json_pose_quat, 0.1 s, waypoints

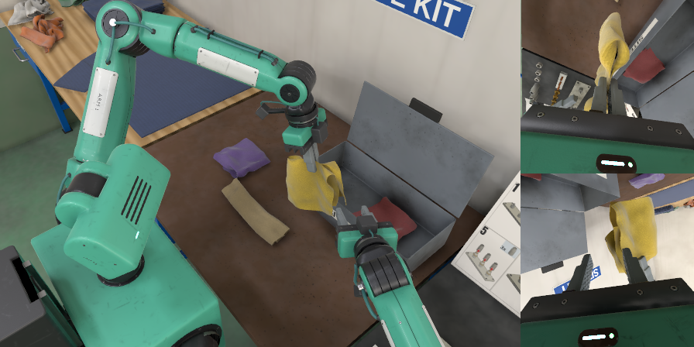R 511 -129 273, 52 80 -31, -84 55 1, 45. L 518 5 314, 9 -24 -97, 95 32 0, 4. Base. Camera -7 -480 1012, 43 55 -71, 78 -63 -2
{"right": {"position": [0.511, -0.129, 0.273], "rotation": [0.514, -0.383, 0.714, 0.282], "gripper": 0.045}, "left": {"position": [0.518, 0.005, 0.314], "rotation": [0.107, 0.579, 0.805, -0.074], "gripper": 0.004}, "base": [0.000, 0.000, 0.000]}

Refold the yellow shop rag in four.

{"right": {"position": [0.521, -0.117, 0.268], "rotation": [0.514, -0.385, 0.713, 0.283], "gripper": 0.042}, "left": {"position": [0.519, 0.005, 0.314], "rotation": [0.107, 0.580, 0.804, -0.075], "gripper": 0.006}, "base": [-0.001, 0.000, 0.000]}
